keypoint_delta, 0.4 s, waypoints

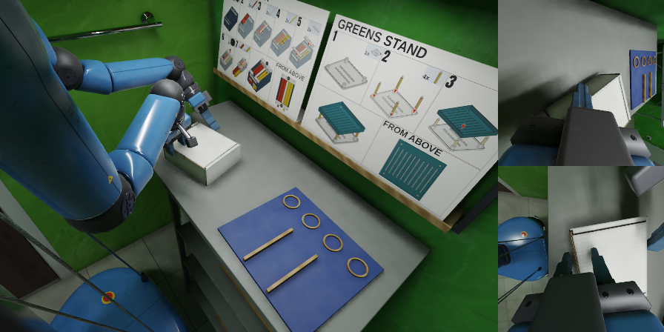R -185 547 662, -8 94 33, 59 -22 78, 39. L -79 558 787, 59 76 -27, 24 -49 -84, 0. Base. Camera 631, 5 68 73, 100 -7 0

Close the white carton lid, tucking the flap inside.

R500503500499501500499502500 L500500500501498496499502503 B500500500
